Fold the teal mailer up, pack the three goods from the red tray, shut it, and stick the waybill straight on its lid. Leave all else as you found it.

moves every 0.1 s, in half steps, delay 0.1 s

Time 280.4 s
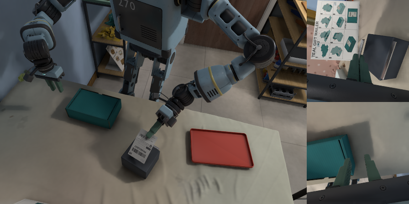C550 R404683413509600497405510528030e385632490 L508679353438540433522591535000e600606398

L535478568495498503500
L512482576495496503500
L471492570497496502500e476516486
L436502561498494501500e437530463
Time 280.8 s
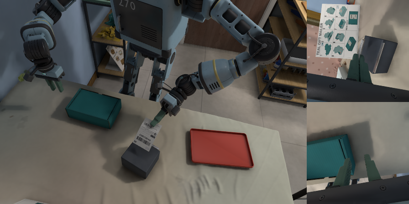C550 R404683413509600497405510528030e385632490 L511675366439537430519593533000e605606402

L419508559498492501500e412546456
L414510562498490501500e401556461
L415508561498490501500e395558471
L415506561500492500500e392558482
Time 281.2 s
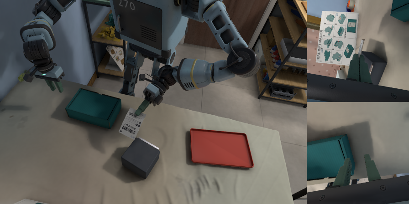C550 R404683413509600497405510528030e385633490 L496677377442536427517593533000e588615394

L415508561500492500500e388560491
L415510561497492499500e386562504
L413506560498490501500e385558514
L415506561500490500500e390554525
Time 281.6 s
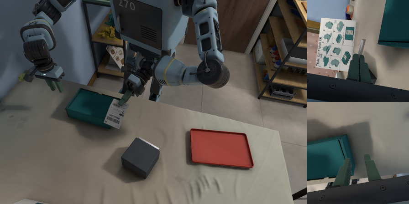C550 R404683413509600497405510528030e385633490 L475678392447535423515593533000e564628392

R505504497 L415510561500492500500e392552533
R529512483501500506500 L415508561498492501500e395546543
R557520467502500511500 L417508560498492501500e398540551
R572524456503500512500 L417506560498492501500e400534559
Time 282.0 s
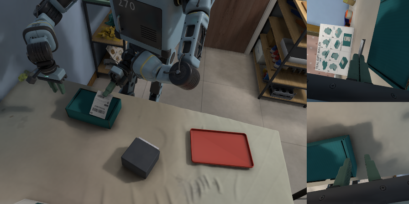C550 R408685411507600498404507528030e386633488 L457680405453535419512594533000e541639399

R566526459504502514500 L424512556500492500500e413530560
R541514476 L451524538497496502500e444524547
L482538517492498502500
R500500500 L501546506489500502500
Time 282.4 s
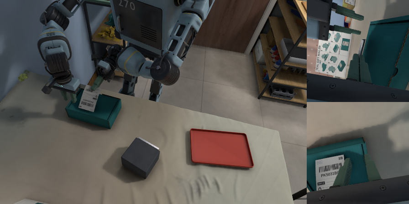C550 R419689404499600500404499529030e397634477 L444684415457532416510595531000e523645411

L504544507489502504500
R500500500 L505542509
L503534510
L501518506500500500500
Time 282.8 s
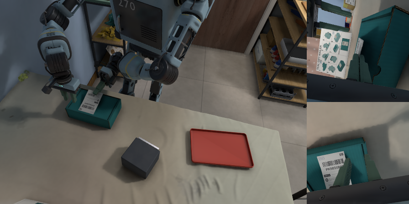C550 R419689404500600500404500529030e397634477 L444693416456526414508596525000e522650416

hold
hold
hold
R531512489
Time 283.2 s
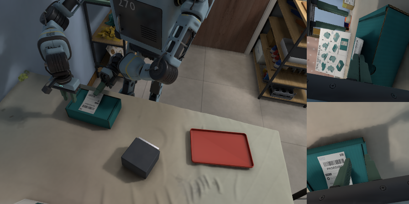C550 R419689404500600500404500529030e397634477 L444695417456526414508596525000e522651418

R563524477
R578528471e555504463
R570526473e552502465
R541526483
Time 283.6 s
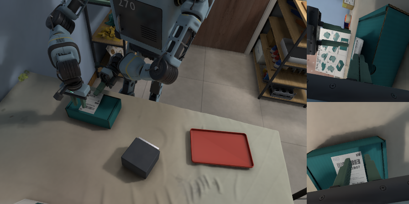C550 R432693399500600500404500529030e404635472 L444695417456526414508596525000e522651418

R516534495
R500526500
R500520500 L500500500
R500512500
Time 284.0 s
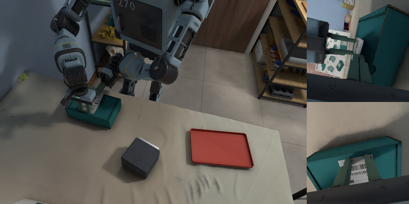C550 R435699398500600500404500529030e410637470 L444695417456526414508596525000e522651417

hold
hold
hold
L500500500500500500514
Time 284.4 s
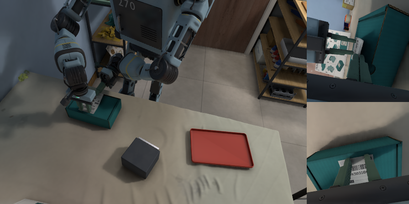C550 R435699398500600500404500529029e410637470 L444695417455526414508596525000e523651418

R500512500
hold
hold
L502498503
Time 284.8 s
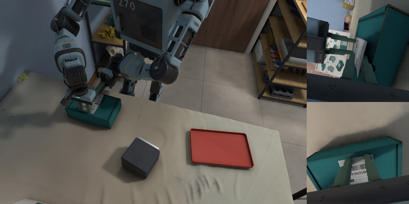C550 R435699398500600500404500529029e410637470 L444695417455526414508597525014e523651418

L512494521
L521492543502500499495e497506511
L519506556510500497500
L510520552519498493496
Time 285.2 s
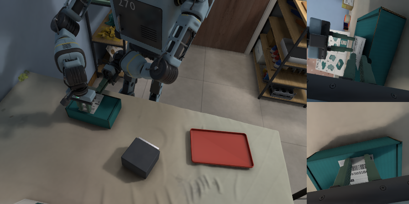C550 R435699398500600500404500529029e410637470 L447694422455527415508596526011e523652419

L503526529524498493500
L497524506522500494495
L496524493520500495500
R500512504 L497524490519500493500
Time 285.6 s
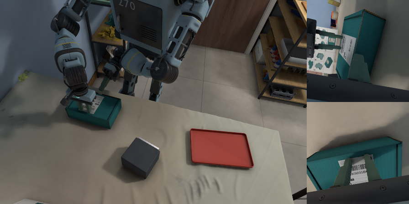C550 R435699398500600499404500529029e410637470 L448699429458541419512591540000e524655421

R504512514 L496518486516500495500
R508514525 L495510484511500496500
R513514541
R515516554
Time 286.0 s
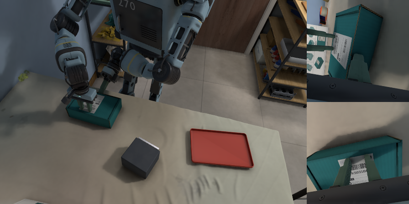C550 R436699400500600498404500530030e408638471 L447703427460553425516585551000e526654420

R516516560
R517516562
R516518563
R516518563
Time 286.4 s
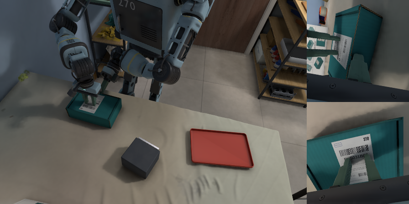C550 R439699409500600497405500530030e404642478 L447703427460553425516585551000e526654420

R515518558e486514527
R516518555
R510518536
hold
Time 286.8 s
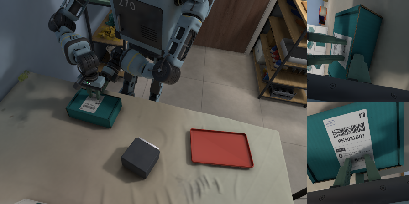C550 R442700419500600497405501530030e400645484 L447703427460553425516584551000e526654420

R503516517507498500500
hold
R502512515 L500500496500500500510
R501496513 L503494510
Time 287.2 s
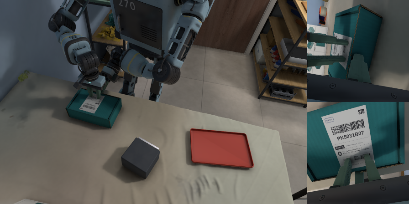C550 R442700420500600497405501530030e400645485 L447703427460553425516585551000e526654420

R495474512505498501514 L511480519499500503522e499498498
R467448499497500502500 L536468514505506504500e526488473
R436438489492500502527 L559460498510512506516
R419436485490498503500 L572456488515514505500
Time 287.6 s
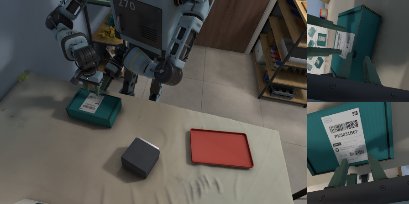C550 R438692421499600497405500530050e397643485 L453698430456554428516583553032e528654417

R420438486490498503513 L572456488515514505516
R419438487489500504500 L574454487513512506500e586462445
R426442488490500503500 L574454487514512508516e589456450
R454464492 L572456488514514508500e595450456
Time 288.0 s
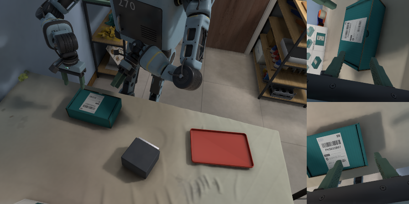C550 R420678418496599488404500529070e387636490 L468688427447559439518578560062e546647405

R484488496498500501500 L567458488513514506500
L543474494509508504500
hold
hold
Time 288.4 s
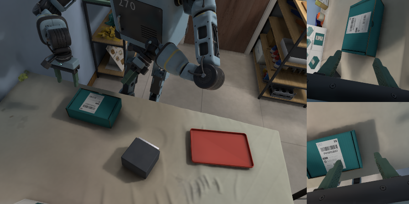C550 R417675417496599487404500529070e384633491 L480680425440561448519574565070e564637398

hold
hold
hold
L502502499
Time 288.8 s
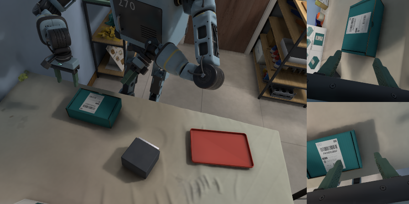C550 R417675417496599487404500529070e384633491 L479681425440561448519574564070e564637398

R501502502
hold
hold
hold
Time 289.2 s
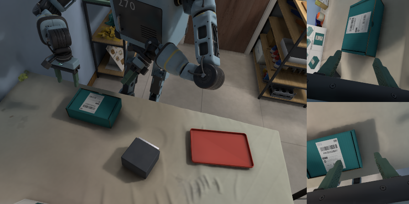C550 R417675417496599487404500529070e384633491 L479681425440561448519574564070e564637398

hold
hold
hold
hold
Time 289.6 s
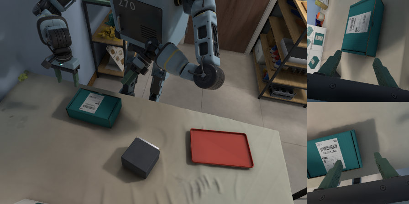C550 R417675417496599487404500529070e384633491 L479681425440561448519574564070e564637398

done
